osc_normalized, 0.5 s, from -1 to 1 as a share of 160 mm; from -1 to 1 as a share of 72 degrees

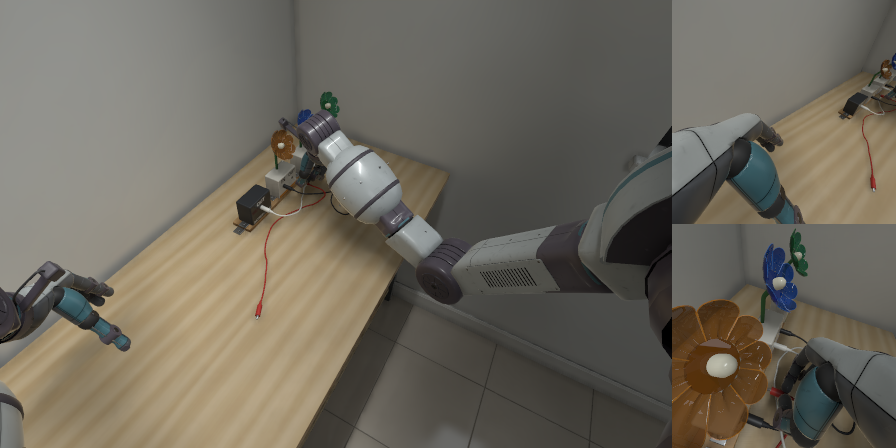R 782 -482 45, 26 27 -93, -6 -95 -30, 0, tips 26 44 133, 28 68 135, 9 56 78. L 804 132 180, -33 -33 -88, -90 38 20, 119, tips 22 14 152, 30 -130 154, 6 -130 154. Base. Camera 309 264 795, 31 -62 -72, -88 -48 4

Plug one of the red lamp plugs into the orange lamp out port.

[0.076, -0.005, -0.003, 0.001, 0.007, 0.000, 1.00, 0.000, 0.000, 0.000, 0.000, 0.000, 0.000, 0.000, 0.000, 0.000, 0.000, 0.000, 0.000, 0.000, 0.000, 0.000, -1.00, 0.000, 0.000, 0.000, 0.000, 0.000, 0.000, 0.000, 0.000, 0.000, 0.000, 0.000, 0.000]
